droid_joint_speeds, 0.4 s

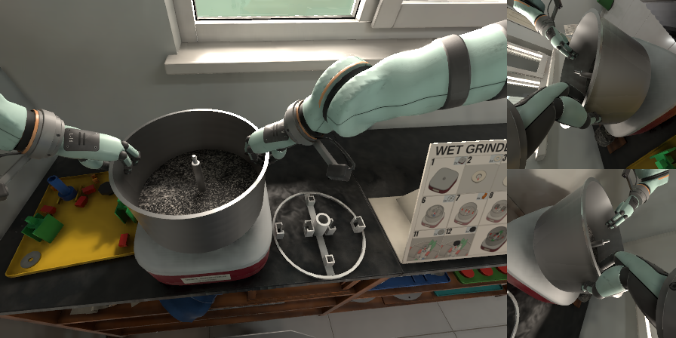R joints 126 66 -108 126 93 -33 15, 448 -56 248, 34 -6 -94, 16 99 0, 0, tips 13 34 104, 18 43 104, 4 47 105. L joints 59 86 -35 127 116 -66 -12, 447 207 249, 33 6 -94, -18 98 0, 0, tips 13 -33 104, 18 -43 105, 4 -46 105. Torso joints 219. Base. Camera 161 -6 558, 65 -7 -76, -8 -100 1

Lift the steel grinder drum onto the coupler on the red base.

[-0.04, -0.03, 0.00, 0.00, -0.10, 0.02, 0.07, 1.00, 0.000, 0.000, 0.000, 0.000, 0.003, 0.003, 0.000, -0.001, -0.003, -0.05, -0.01, -0.01, 0.01, -0.06, 0.04, -0.02, 1.00, 0.000, 0.000, 0.000, 0.000, 0.000, 0.000, 0.000, 0.000, 0.000, 0.000, 0.000, 0.000, 0.000]
